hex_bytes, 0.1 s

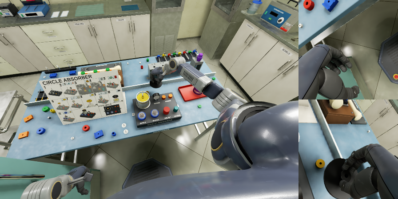R 49 609 556, 0 100 1, -78 -1 62, 19, tips 15 30 124, 24 64 125, 6 64 125, -9 41 58, -21 41 52. L -279 644 -31, 15 88 -44, 28 -47 -84, 40, tips 15 -19 124, 21 -74 125, 4 -74 126, -12 -75 122, -27 -77 109. Base. Head -18 56. Camera 738, 0 83 55, 100 0 0

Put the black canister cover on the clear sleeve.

87E7F46F6808805879F5980080080080080080080080080080080080080080080080080080080080080094A800800800800800800800800800800800800800800800800800800800800
